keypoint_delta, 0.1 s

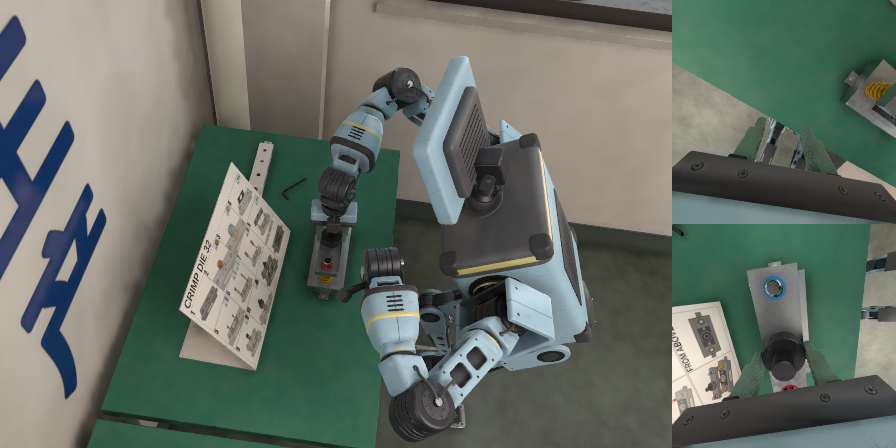R 68 1289 892, 0 100 0, 100 0 -3, 53. L 163 1282 673, 0 100 -1, -20 1 98, 49. Base. Camera 2260, 5 81 58, 100 -6 0

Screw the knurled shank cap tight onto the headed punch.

R500499501504499500492500498 L500500500 B500500500
